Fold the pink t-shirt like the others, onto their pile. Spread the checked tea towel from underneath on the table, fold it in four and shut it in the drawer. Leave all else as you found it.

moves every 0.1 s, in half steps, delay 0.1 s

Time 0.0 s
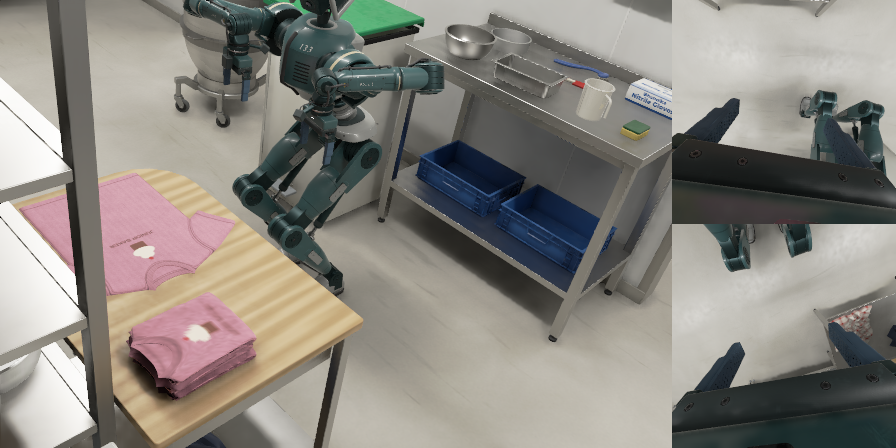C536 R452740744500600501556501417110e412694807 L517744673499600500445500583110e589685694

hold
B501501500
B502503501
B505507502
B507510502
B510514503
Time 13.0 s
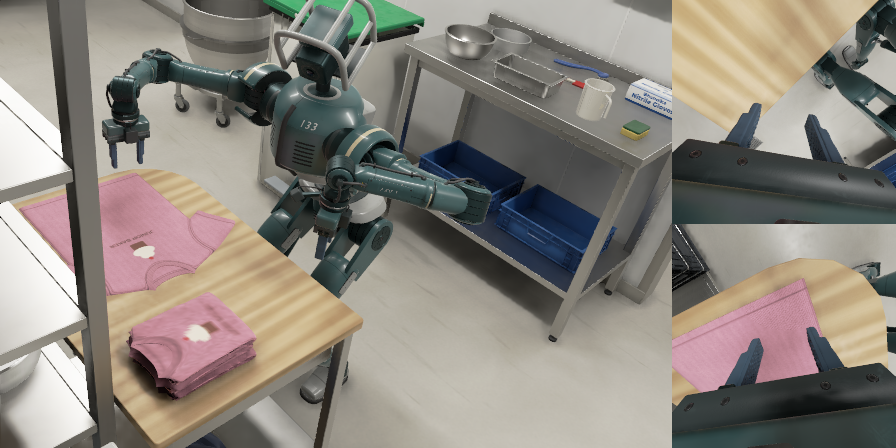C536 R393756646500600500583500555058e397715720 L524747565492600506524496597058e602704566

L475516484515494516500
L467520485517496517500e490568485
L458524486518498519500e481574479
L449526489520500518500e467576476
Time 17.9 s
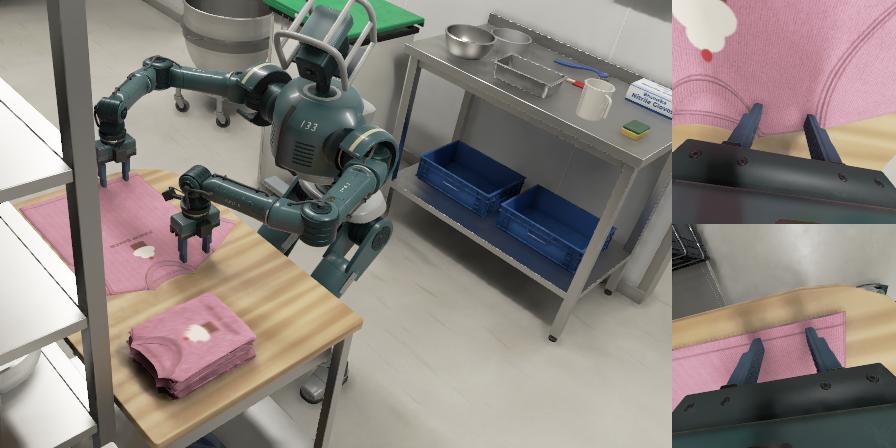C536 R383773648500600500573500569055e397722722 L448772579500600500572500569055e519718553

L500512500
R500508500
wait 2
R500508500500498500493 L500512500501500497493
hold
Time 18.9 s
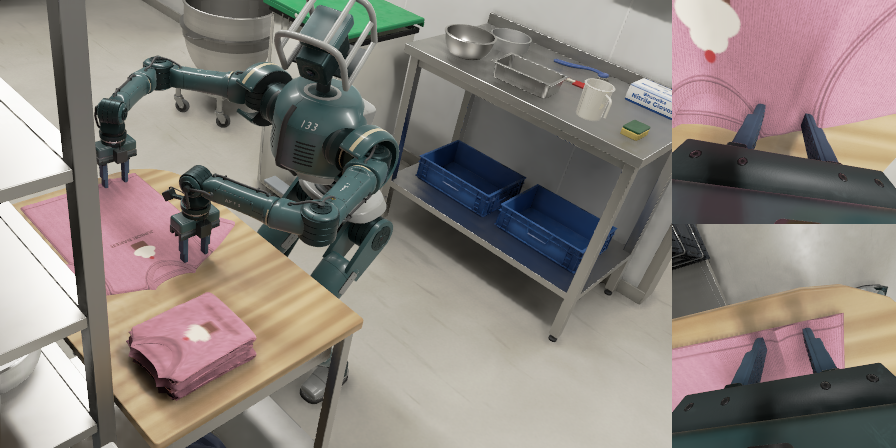C536 R383774648500600500572500569042e397722722 L448772579499600500572501569043e519718553

hold
hold
R498508501500500500493 L503510501499500498493
hold
L502510499501500497500
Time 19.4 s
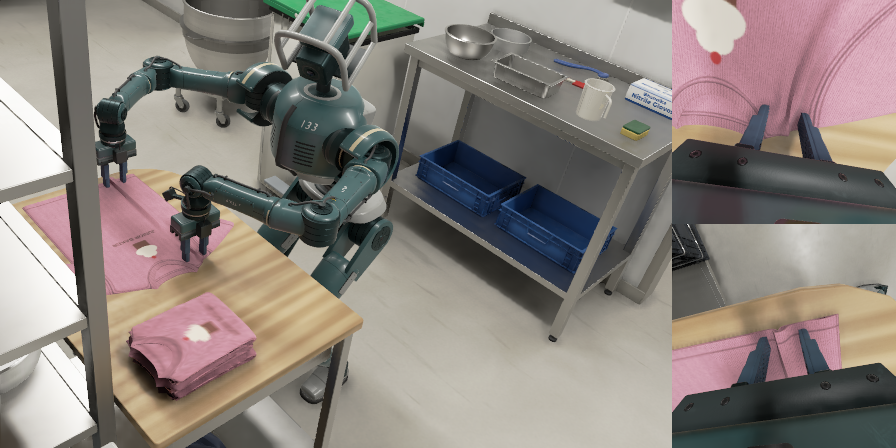C536 R383774648500600500572500569036e397722722 L448772579499600499572501569036e519718553

hold
R498508501500500500494 L500510500501500497494
hold
L503508501
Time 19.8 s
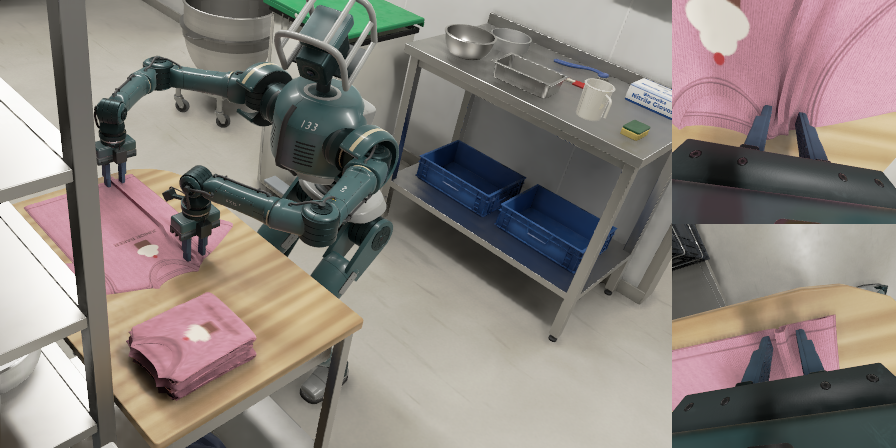C536 R383774648500600500572500569030e397722722 L448772579499600500572501569030e519718553

hold
R500508500500500500494 L500508500499500498493
hold
hold
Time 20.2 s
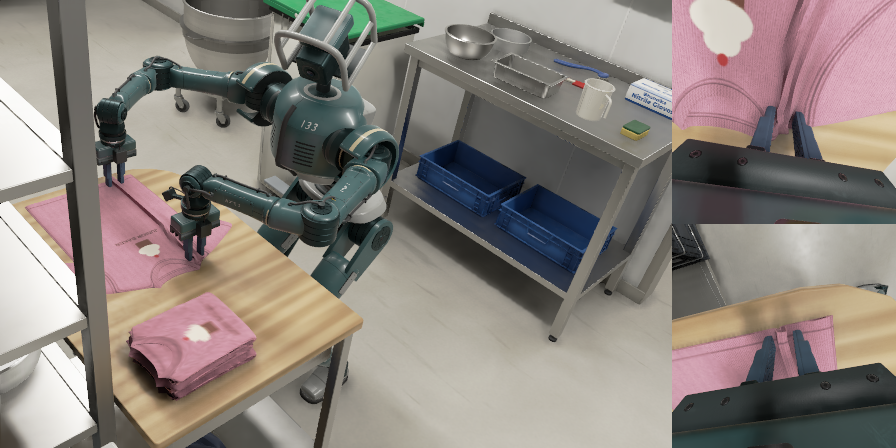C536 R383774648500600500572500569025e397722722 L448772579500600499572501569024e519718553

L502508499502500499500
R498508501500500500493 L502508499502500499494
hold
L501508502
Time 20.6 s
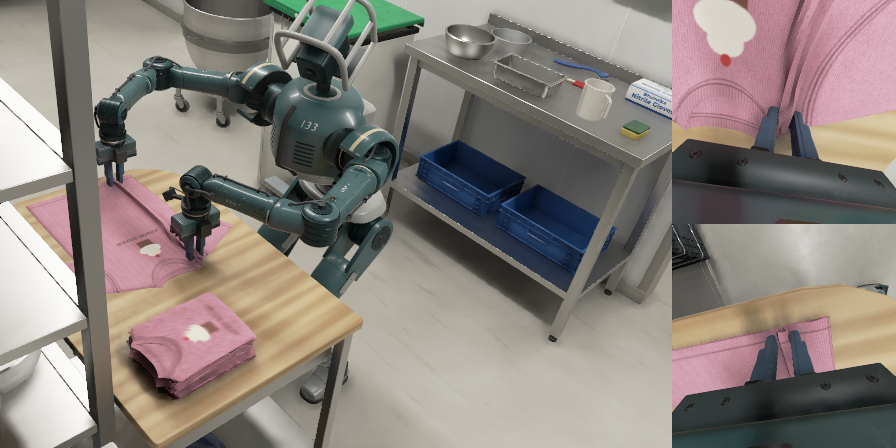C536 R383774648500600500572500569018e397722722 L448772579499600500572501569018e519718553

hold
R498508501500500500493 L501508502499500498493
hold
hold
L500508500502500499500
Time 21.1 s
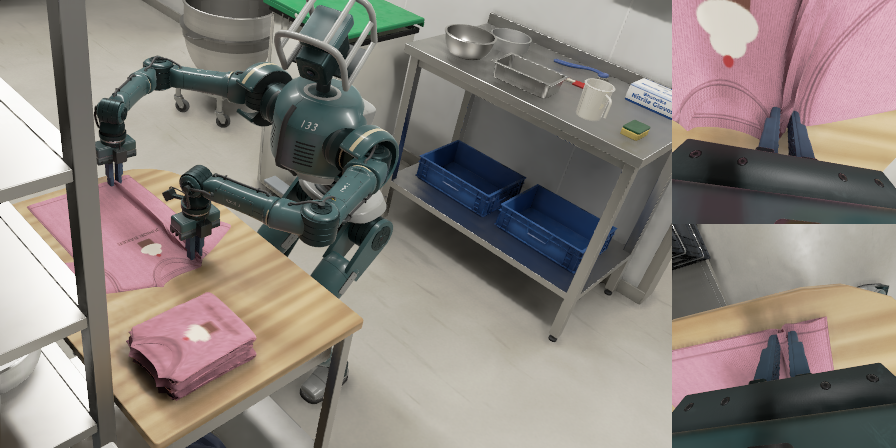C536 R383774648500600499572501569012e397722722 L448772579500600499572501569012e519718553

R500508500500500500496 L500508500502500499496
hold
hold
R499508503502500499500
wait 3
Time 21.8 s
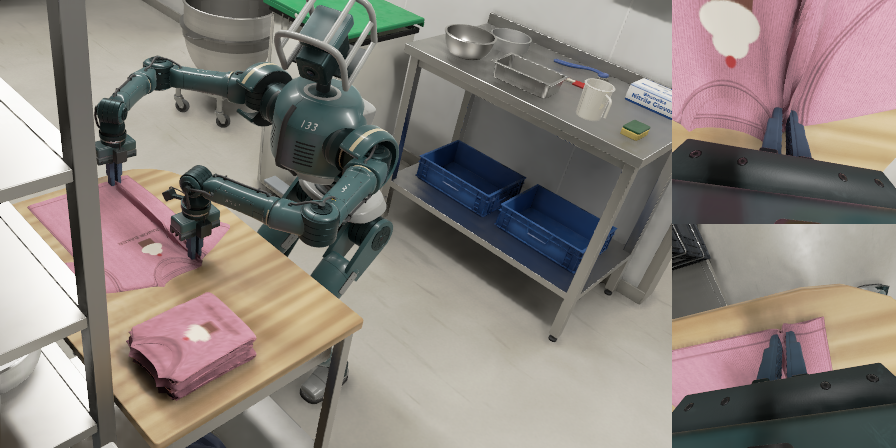C536 R383774648500600499572501569008e397722722 L448772579499600500572501569007e519718553

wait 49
R499494503 L502494499
R499478503 L503478501
R501454502500500500495 L503454503500500500495
R503436501 L508438504
R505430502 L510432503e504460500
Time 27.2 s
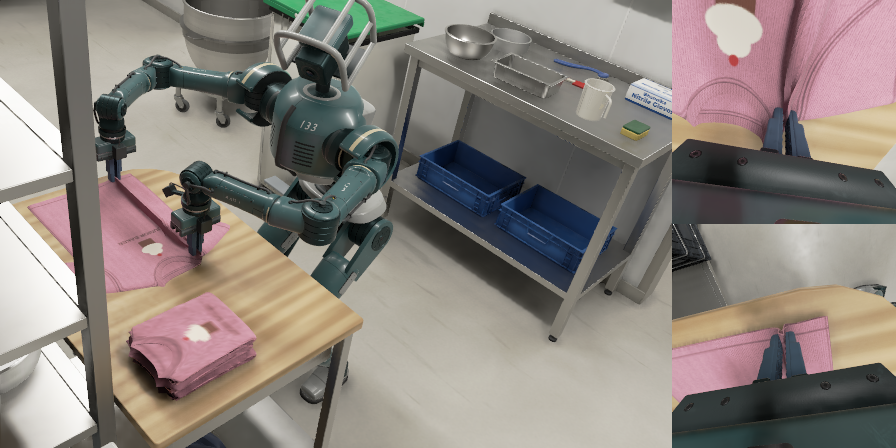C536 R383767648500600500572500569004e397719722 L449766579500600500572500569004e520715553

R508434504 L512434504
R515434505e501474502 L517434506
R519434506e501468497 L524434506
R524436506 L526436505
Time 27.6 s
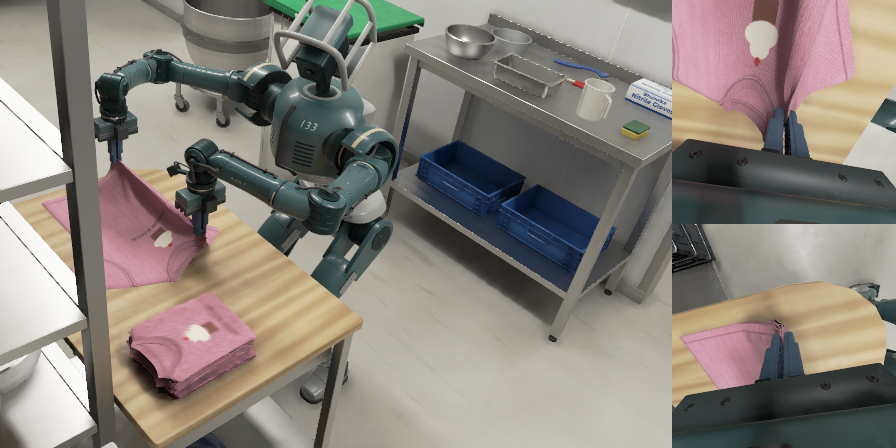C536 R386751649500600499572501569004e397713722 L452750581499600500572501569004e522707552

R528440507 L527440505
R533440507 L530438506
R535442508e505462502 L534440506e523460500
R535442508e509450507 L535442508e529448502
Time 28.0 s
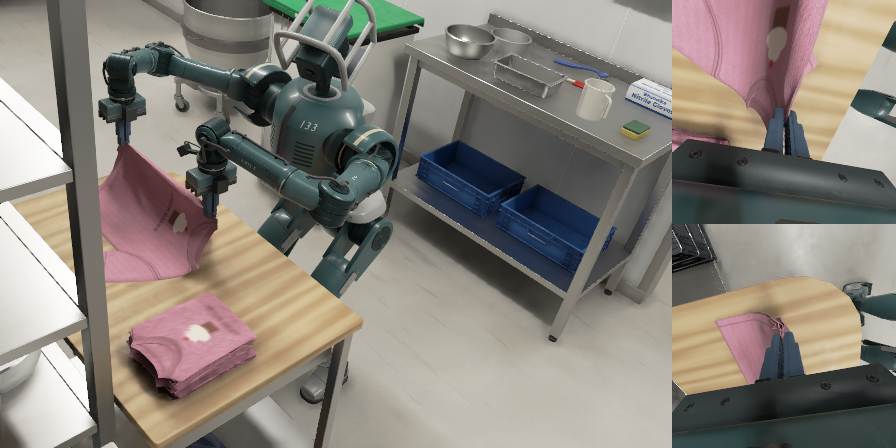C536 R392740650500600500572501569004e398708721 L458738582499600500572500569004e526700552

R538442509e512446508 L535444508e530444506
R540444510e514448510 L535444508e533450507
R540444510e516450509 L537444507e531456508
R538444511e515454507 L538444509e532452511
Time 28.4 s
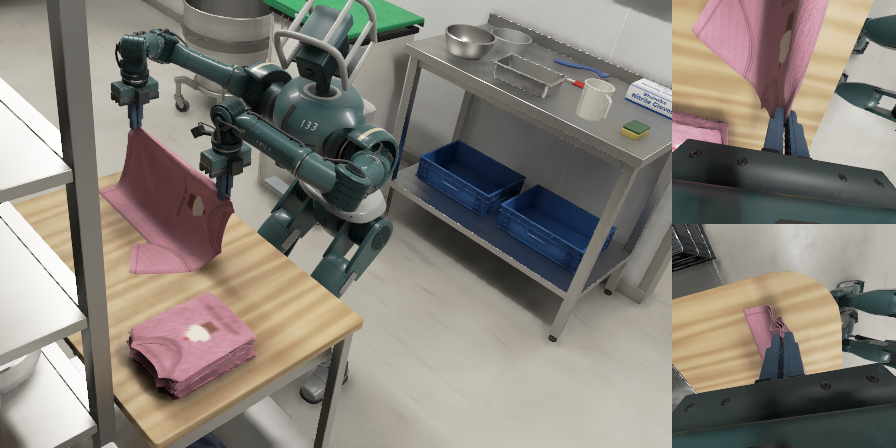C536 R400727652500600500572501569004e401697724 L465726583499600500572500569004e533690553

R538444511e517454506 L538444511e532456511
R538444511e521450509 L537444514e531460514
R539446513e522454509 L537444514e532458518
R540446515498500501500e523456511 L539444513e532462516
